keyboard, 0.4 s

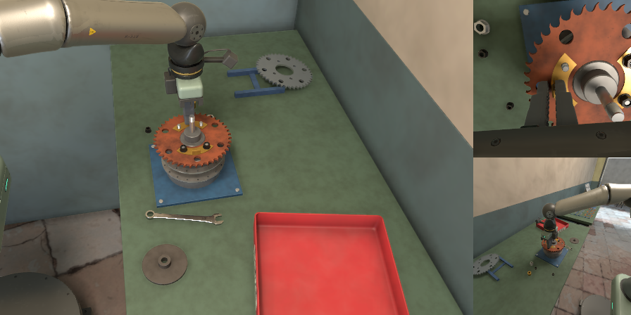R -75 657 741, 0 100 0, 22 0 -98, 7. Camera 777, 3 73 69, 100 -4 0

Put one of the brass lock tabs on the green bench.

> r3 x7
